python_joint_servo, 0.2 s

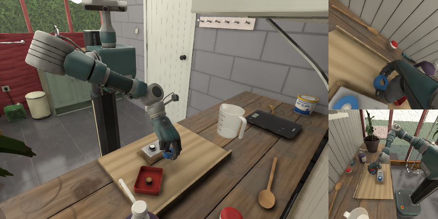R joints 113 29 -126 110 -120 60 -82, 561 -51 69, -1 0 -100, 100 -10 -1, 37, tips 15 21 124, 24 72 125, 6 73 125, -10 40 58, -21 40 53. Torso joints 623. Base. Camera 926 -426 507, -65 61 -45, 67 74 3
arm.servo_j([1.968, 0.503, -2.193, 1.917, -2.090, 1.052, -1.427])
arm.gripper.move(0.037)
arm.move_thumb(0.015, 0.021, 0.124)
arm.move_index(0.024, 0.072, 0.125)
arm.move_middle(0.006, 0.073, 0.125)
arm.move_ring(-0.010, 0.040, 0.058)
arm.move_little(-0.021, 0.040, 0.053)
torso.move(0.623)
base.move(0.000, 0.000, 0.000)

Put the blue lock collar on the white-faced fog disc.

arm.servo_j([1.996, 0.581, -2.204, 1.978, -2.103, 0.950, -1.578])
arm.gripper.move(0.022)
arm.move_thumb(0.018, 0.054, 0.113)
arm.move_index(0.022, 0.053, 0.120)
arm.move_middle(0.006, 0.056, 0.119)
arm.move_little(-0.021, 0.040, 0.052)
